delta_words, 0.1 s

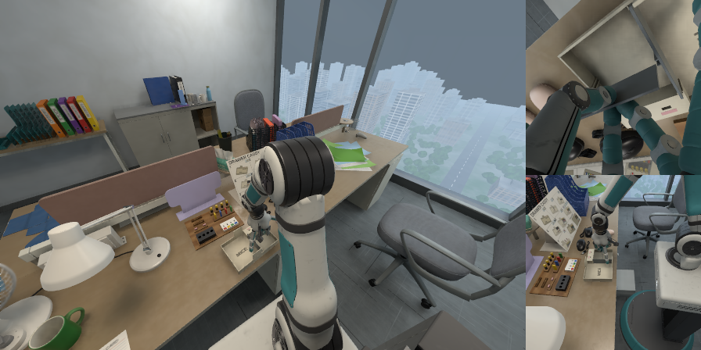R 0 720 517, 15 98 15, -65 -1 76, 2, tips 0 -9 146, 97 -32 141, 7 7 147, -6 6 148, -97 -31 141. Base. Camera 1550, 0 60 80, 100 0 0

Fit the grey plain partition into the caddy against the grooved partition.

R left 1 down 2 close 2t500504498i500500500m496497497r505496497l500500500 B500500500
